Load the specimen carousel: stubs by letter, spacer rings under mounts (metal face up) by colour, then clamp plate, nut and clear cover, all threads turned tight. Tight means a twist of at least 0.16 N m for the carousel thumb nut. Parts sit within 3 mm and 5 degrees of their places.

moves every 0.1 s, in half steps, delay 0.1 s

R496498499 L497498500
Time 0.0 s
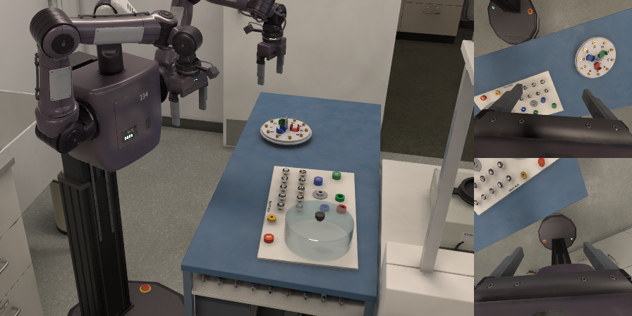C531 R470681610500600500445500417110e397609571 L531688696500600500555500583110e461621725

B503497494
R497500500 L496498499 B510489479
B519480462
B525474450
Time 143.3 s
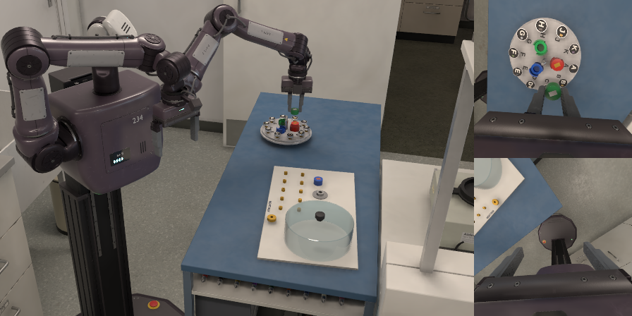C531 R464687577500600500430500429110e385614553 L557736737500600500600500496028e489642703

L466528567
L477538544
L486546523
L493546507
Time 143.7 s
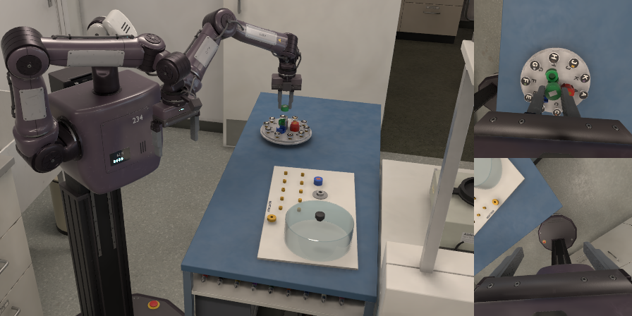C531 R464687578500600500430500429110e385614553 L550742752500600499600500496028e488646707

L497538500
L496520499
hold
hold
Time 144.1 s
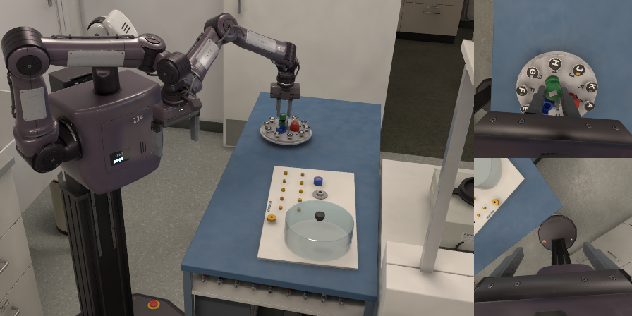C531 R464687577500600500430500429110e385614553 L549751753500600500600500496028e489650709

hold
L499502499
L499508501
L499512501
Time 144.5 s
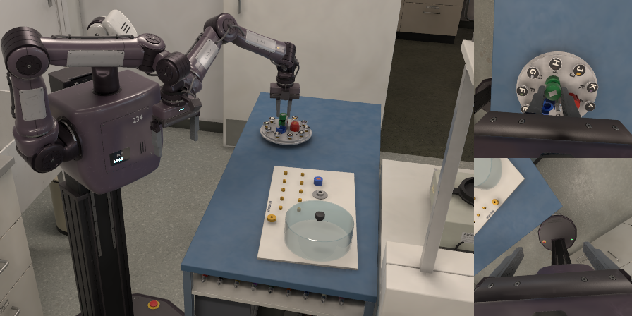C531 R464687577500600500430500429110e385614553 L549751753500600500600500496028e489651709

L497512500
L497510500
L496508499
L497506500
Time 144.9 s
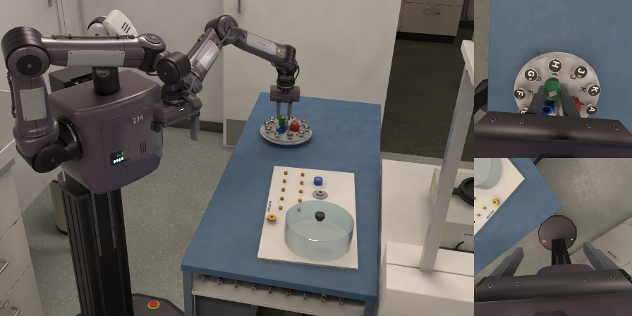C531 R464687577500600500430500429110e385614553 L549754753500600500600500496028e490652710

L497502500
hold
hold
L497496500501500499511
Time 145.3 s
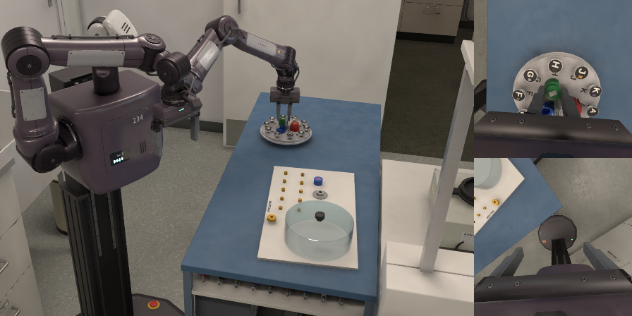C531 R464687577500600500430500429110e385614553 L549755753500600500600500496028e490653710

hold
hold
hold
hold
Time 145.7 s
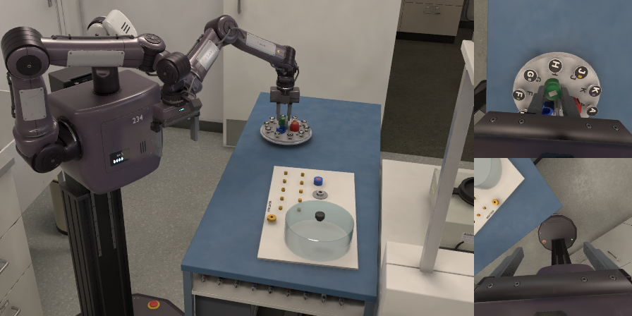C531 R464687577500600500430500429110e385614553 L549755753500600500600500496035e489652710

hold
L496496499
L496478499
L499456496
L502442480
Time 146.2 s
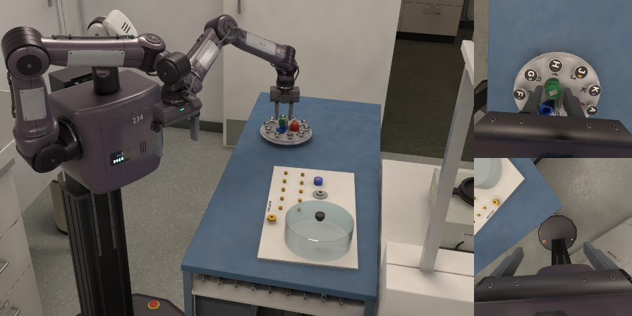C531 R464687577500600500430500429110e385614553 L549752753500600500600500496039e488650709

L506442459
L511452433
L518468415
L522484402
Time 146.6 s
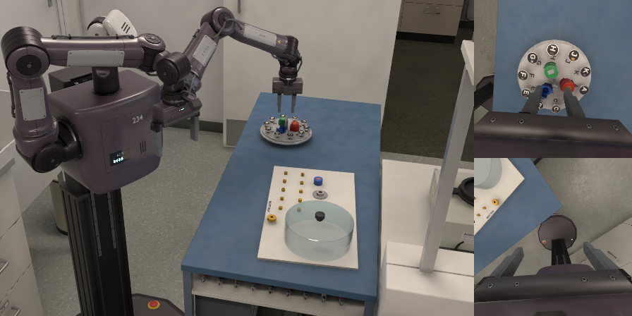C531 R464687577500600500430500429110e385614553 L551741744500600501600500496039e486644706

L522496399
L522504399
L522510399
L522516399
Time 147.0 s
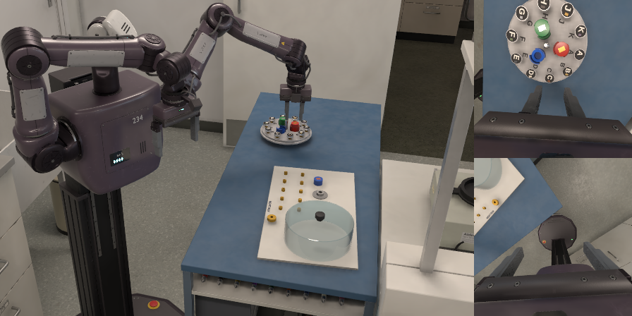C531 R464687577500600500430500429110e385614553 L557740722500600501600500496039e486641704

L522518399
L519520399
L521522401
L522524402e545524482
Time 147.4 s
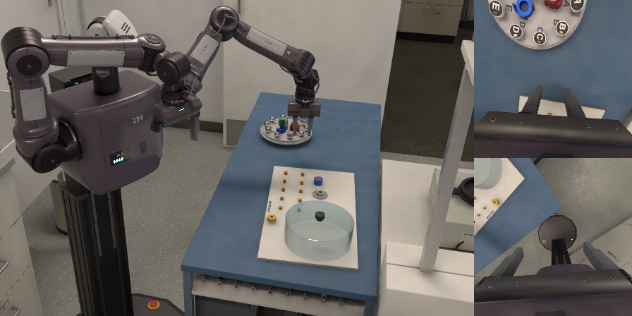C531 R464687577500600500430500429110e385614553 L563745697500600501600500496039e494645702

L521526401e548526479
L519526402
L521528403
L519528411
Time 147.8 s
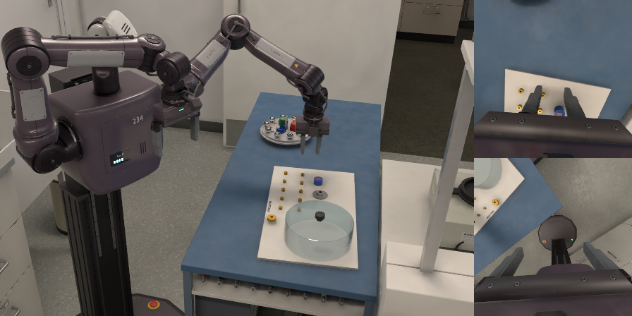C531 R464687577500600500430500429110e384614553 L568751675500600501600500496039e504652698

L517526419
L511518436
L506512456
L502504477
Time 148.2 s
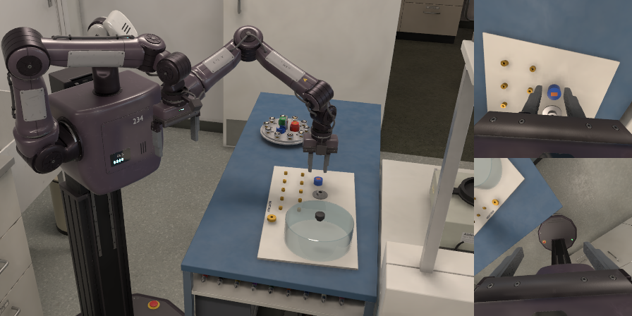C531 R464687577500600500430500429110e384614553 L572757660500600501600500496039e511657693

hold
hold
hold
L497504500
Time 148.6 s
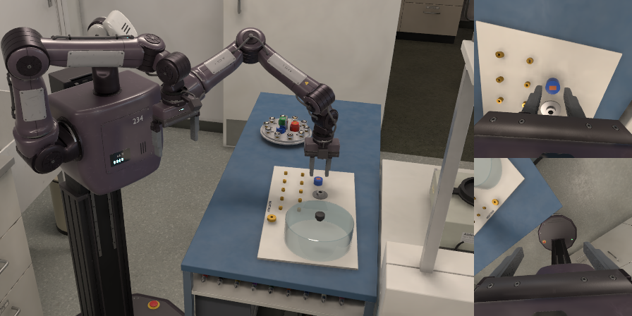C531 R464687577500600500430500429110e384614553 L573757657500600500600500496039e513657691

L496510499
L496516499
L497516500
L496514501
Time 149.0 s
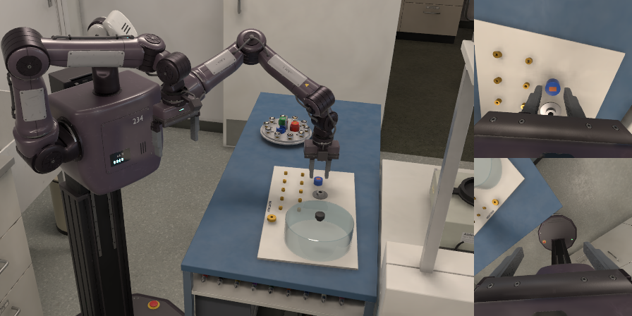C531 R464687577500600500430500429110e384614553 L573761657500600500600500496039e514659691

L496512501
hold
hold
L497498500499500499461
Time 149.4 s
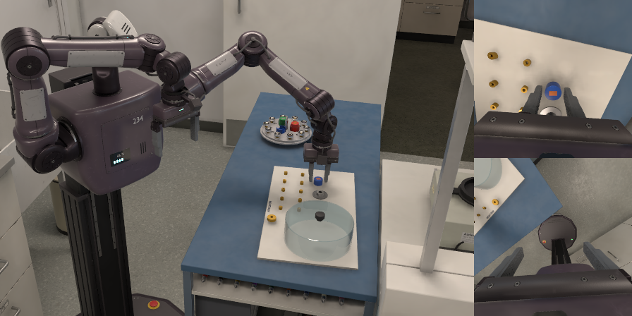C531 R464687577500600500430500429110e384614553 L573763657500600500600500496039e514660691

L497498500
hold
hold
hold
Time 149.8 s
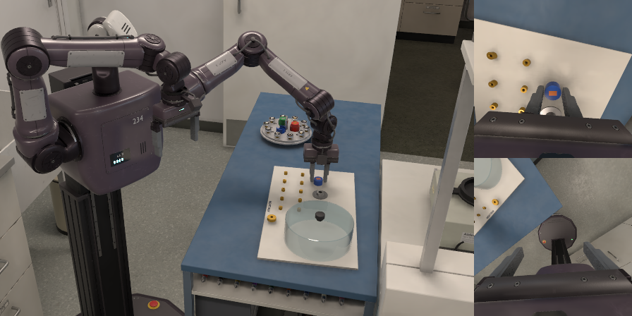C531 R464687577500600500430500429110e384614553 L573763657501600500600499496029e514660692

hold
hold
hold
L494478503
L495456509
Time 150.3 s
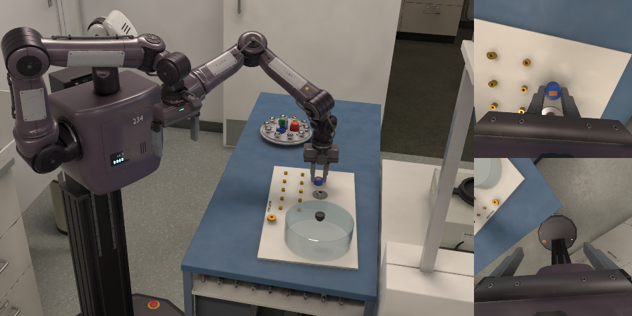C531 R464687577500600500430500429110e384614553 L573761657501600500600499496028e513659692

L486446529e478470509
L480444553501500501500e468468519
L475452573e458470529
L471462585e452470529
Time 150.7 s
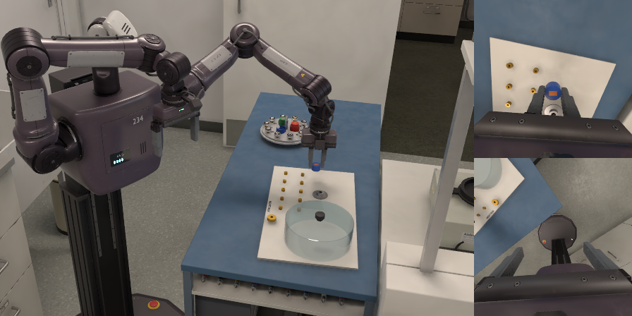C531 R464687577500600500430500429110e384614553 L569750667500600500600500496028e505653697

L466472593e450470526
L465478594
L465484594
L468488594
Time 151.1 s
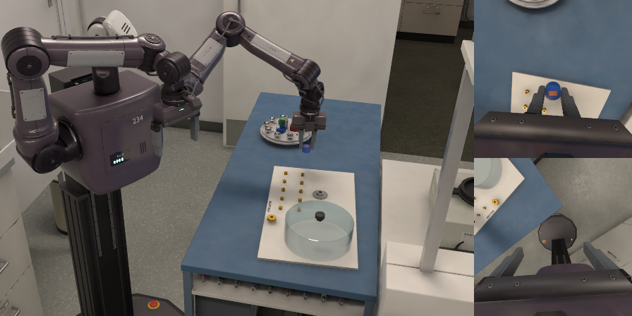C531 R464687577500600500430500429110e384614553 L563746688500600500600500496028e493646703

L467490595
L468492597500500500500
L468496597
L467500595
